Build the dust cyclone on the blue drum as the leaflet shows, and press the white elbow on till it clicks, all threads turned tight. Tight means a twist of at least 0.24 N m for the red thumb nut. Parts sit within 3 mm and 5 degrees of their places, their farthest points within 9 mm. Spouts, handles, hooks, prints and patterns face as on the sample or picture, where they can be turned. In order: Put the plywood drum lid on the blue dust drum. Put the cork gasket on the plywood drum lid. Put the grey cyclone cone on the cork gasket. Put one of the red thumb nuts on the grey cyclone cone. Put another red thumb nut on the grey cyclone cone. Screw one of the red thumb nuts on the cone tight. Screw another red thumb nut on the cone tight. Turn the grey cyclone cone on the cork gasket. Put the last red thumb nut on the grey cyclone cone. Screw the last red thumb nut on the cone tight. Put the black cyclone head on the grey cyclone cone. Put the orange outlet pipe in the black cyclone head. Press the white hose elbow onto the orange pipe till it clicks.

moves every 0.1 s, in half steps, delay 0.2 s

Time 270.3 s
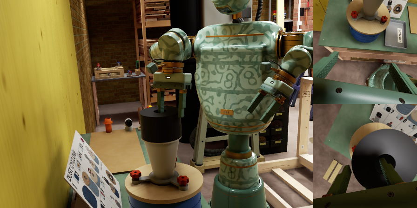C514 R506563470490598486417499556062e504522548 L575573482440580498496500600110e681522484

R490460511498490501500
R479464520498482501503
R466474532497476502500
R455482541496472500500
R457490542497474499500
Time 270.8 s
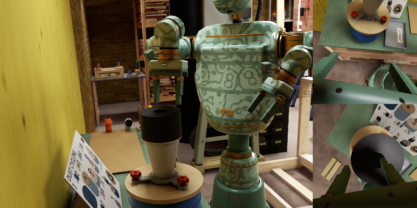C514 R502554473490598483411499546065e498519552 L575573482440580498496500600110e681522484

R465494535498478501500
R477496523498486501500
R485496514500492500500
R492498507500496500500
hold
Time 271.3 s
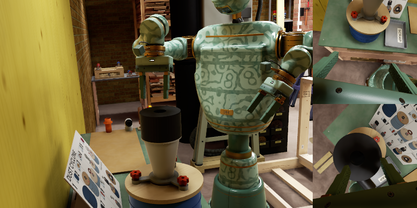C514 R494552481493598480405500530065e487521560 L575573482440580498496500600110e681522484

hold
hold
B500499498
B499495494
B497488487
B495481480
